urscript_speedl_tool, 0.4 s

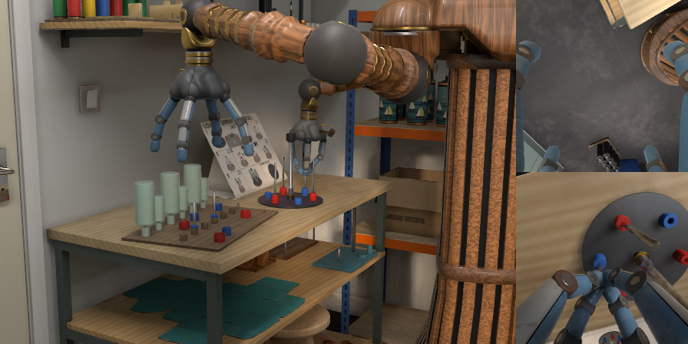R 170 436 2383, -4 100 -4, -100 -4 1, 1, tips 0 -9 179, 10 0 180, 0 11 180, -11 0 179. L -127 222 1492, 0 100 0, 27 0 96, 195, tips 0 110 179, 110 0 179, 0 -110 179, -110 0 179. Base. Camera 1357, 0 18 98, 100 0 0

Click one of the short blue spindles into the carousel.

speedl(in_tool([0.001, 0.001, 0.010, 0.00, -0.01, 0.00]), a=5) # right
rq_move(255) # right
set_thumb([0.001, 0.009, -0.006]) # right
set_index([-0.017, 0.000, -0.011]) # right
set_middle([-0.002, -0.014, -0.011]) # right
set_ring([0.008, 0.000, -0.006]) # right
speedl(in_tool([-0.001, -0.002, 0.000, 0.00, 0.00, 0.00]), a=5) # left
rq_move(0) # left
set_thumb([0.000, 0.000, 0.000]) # left
set_index([0.000, 0.000, 0.000]) # left
set_middle([0.000, 0.000, 0.000]) # left
set_ring([0.000, 0.000, 0.000]) # left
set_base([0.000, 0.000, 0.000])
